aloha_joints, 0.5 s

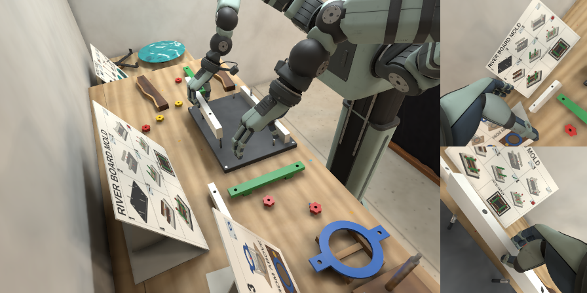R joints 132 35 45 119 45 15 -19, 510 -165 135, 1 1 -100, 99 10 1, 14, tips 13 24 104, 18 52 105, 3 51 105, -11 49 102. L joints 151 40 47 117 58 -4 -18, 497 209 259, 0 0 -100, -100 -1 0, 81, tips 13 10 103, 18 -89 104, 3 -89 105, -11 -90 102. Torso joints 742. Base. Camera 712 605 681, -23 -69 -69, -92 38 -7
[2.640, 0.691, 0.815, 2.047, 1.011, -0.077, -0.309, 1.00, 0.013, 0.010, 0.103, 0.018, -0.089, 0.104, 0.003, -0.089, 0.105, -0.011, -0.090, 0.102, 2.296, 0.619, 0.782, 2.082, 0.792, 0.270, -0.332, 0.18, 0.013, 0.024, 0.104, 0.018, 0.052, 0.105, 0.003, 0.051, 0.105, -0.011, 0.049, 0.102, 0.742, 0.000, 0.000, 0.000]

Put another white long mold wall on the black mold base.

[2.641, 0.692, 0.815, 2.048, 1.012, -0.078, -0.309, 1.00, 0.013, 0.010, 0.103, 0.018, -0.089, 0.104, 0.003, -0.089, 0.105, -0.011, -0.090, 0.102, 2.262, 0.516, 0.844, 2.133, 0.851, 0.318, -0.175, 0.01, 0.011, 0.050, 0.094, 0.017, 0.037, 0.100, 0.003, 0.044, 0.102, -0.010, 0.042, 0.100, 0.742, 0.000, 0.000, 0.000]
